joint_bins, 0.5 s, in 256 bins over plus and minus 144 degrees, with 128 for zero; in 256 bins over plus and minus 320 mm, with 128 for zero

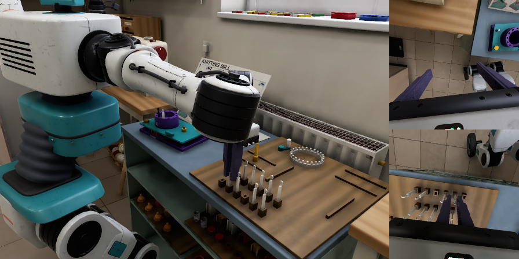R joints 101 106 -113 134 -101 83 -134, 253 -415 791, 0 0 -100, 28 96 0, 16. L joints -22 128 32 108 124 -83 34, 399 324 1007, 0 0 -100, 0 -100 0, 128. Torso joints 287. Base. Camera -358 -750 1236, 73 55 -41, 61 -79 1

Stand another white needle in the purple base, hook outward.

128 128 128 128 128 128 128 1 128 128 128 128 128 128 128 255 128 128 128 128
